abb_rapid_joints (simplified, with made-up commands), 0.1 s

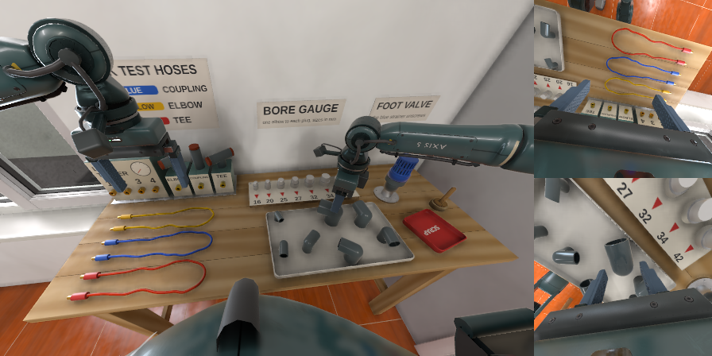R joints 100 55 -106 109 -87 81 -4, 434 -248 96, 0 0 -100, 84 -54 0, 57. L joints 110 49 -88 113 -71 100 -114, 392 187 247, 0 0 -100, 0 100 0, 110. Torso joints 347. Base. Camera 113 -9 483, 75 -8 -66, -11 -99 0
T_ROB_R: MoveAbsJ [100.4,55.2,-106.2,109.5,-86.9,80.9,-4.0], v10, fine, tool0;
T_ROB_R: g_MoveTo 57.2;
T_ROB_L: MoveAbsJ [109.8,48.8,-88.3,113.3,-71.2,99.9,-113.7], v10, fine, tool0;
T_ROB_L: g_MoveTo 110.0;
Set_torso [347.1];
Set_base [0.0,0.0,0.0];

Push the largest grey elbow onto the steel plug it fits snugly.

T_ROB_R: MoveAbsJ [98.8,55.4,-106.9,109.9,-88.4,79.4,-4.0], v80, fine, tool0;
Set_base [0.0,-0.1,0.0];
